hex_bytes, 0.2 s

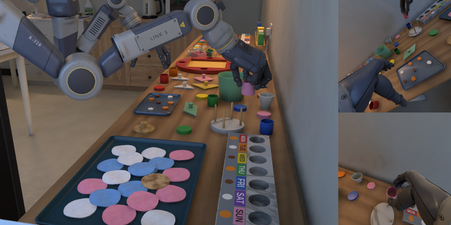R 207 247 889, 11 90 41, 97 0 -26, 29, tips 15 24 124, 23 69 125, 6 67 125, -10 40 60, -21 39 54. L -69 262 1182, 0 100 0, -97 0 22, 96, tips 15 12 123, 21 -106 124, 4 -106 125, -13 -107 122, -28 -104 102. Base. Camera 384, 0 35 94, 100 1 0

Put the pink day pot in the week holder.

5F684C6D27FE7FB83BDAB80080080080080080080080080080180C7EA7FF8077EF800800800800800800000800800800800800800800800800800800800800800800800800800
